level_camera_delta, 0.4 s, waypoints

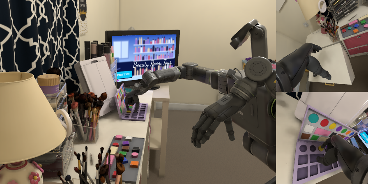R -21 533 1499, 0 100 0, -81 -1 58, 22, tips 15 22 124, 15 74 126, 7 44 74, -10 40 66, -22 39 60. L 226 341 726, 0 100 0, 97 0 24, 96, tips 15 12 123, 21 -106 124, 4 -106 125, -13 -107 122, -28 -104 102. Camera 568, 1 28 96, 100 -3 0

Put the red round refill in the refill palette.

R485471426499492499504t500497500i500501499r500500500l501500499 L500499500
